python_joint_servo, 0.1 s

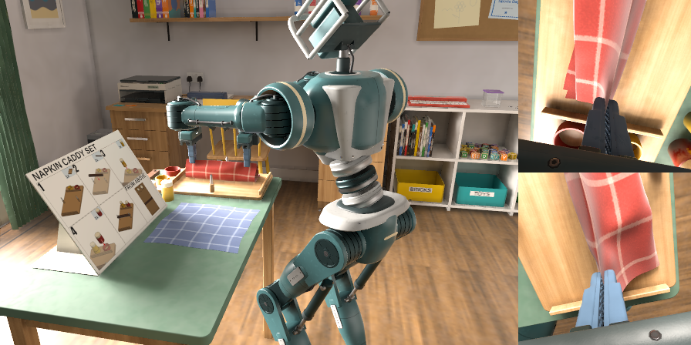R joints 91 3 -101 88 -89 79 46, 411 63 94, 1 0 -100, 63 -78 1, 2. L joints 86 29 -93 66 89 -84 -104, 580 197 94, 0 0 -100, -63 78 0, 2. Torso joints 341. Base. Camera -783 952 611, 73 -58 -35, -62 -78 -1
right.servo_j([1.592, 0.059, -1.767, 1.536, -1.549, 1.378, 0.796])
right.gripper.move(0.002)
left.servo_j([1.497, 0.508, -1.624, 1.154, 1.550, -1.461, -1.814])
left.gripper.move(0.002)
torso.move(0.341)
base.move(0.000, 0.000, 0.000)

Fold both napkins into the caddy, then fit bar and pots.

right.servo_j([1.560, 0.019, -1.791, 1.523, -1.579, 1.351, 0.829])
right.gripper.move(0.005)
left.servo_j([1.478, 0.555, -1.652, 1.203, 1.547, -1.418, -1.811])
left.gripper.move(0.006)
torso.move(0.344)
